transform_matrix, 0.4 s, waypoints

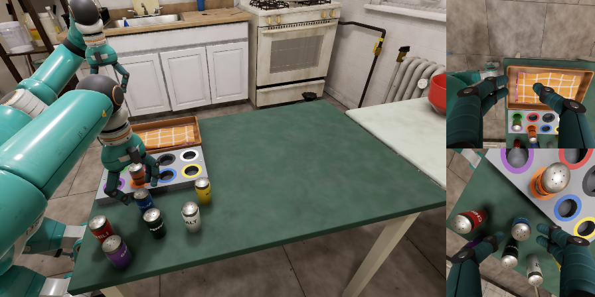R 474 -121 89, -1 0 -100, 71 71 0, 52, tips 0 -35 145, 12 34 146, -12 34 147. L 383 282 179, 0 0 -100, 100 1 0, 40, tips 0 29 145, 12 -28 147, -12 -28 146. Base. Camera 621 -524 480, 12 78 -61, 98 -20 -6
right matrix: -0.705 0.709 -0.007 0.474 0.709 0.705 0.000 -0.121 0.005 -0.005 -1.000 0.089; gripper: 0.052; thumb: 0.000 -0.035 0.145; index: 0.012 0.034 0.146; middle: -0.012 0.034 0.147
left matrix: -0.005 1.000 0.003 0.383 1.000 0.005 -0.003 0.282 -0.003 0.003 -1.000 0.179; gripper: 0.040; thumb: 0.000 0.029 0.145; index: 0.012 -0.028 0.147; middle: -0.012 -0.028 0.146
base: 0.000 0.000 0.000

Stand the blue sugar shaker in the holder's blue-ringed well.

right matrix: -0.705 0.709 -0.006 0.474 0.709 0.705 -0.001 -0.122 0.004 -0.004 -1.000 0.061; thumb: 0.000 -0.036 0.146
left matrix: -0.005 1.000 0.003 0.383 1.000 0.005 -0.002 0.282 -0.002 0.003 -1.000 0.179; thumb: 0.000 0.029 0.146; middle: -0.012 -0.028 0.147
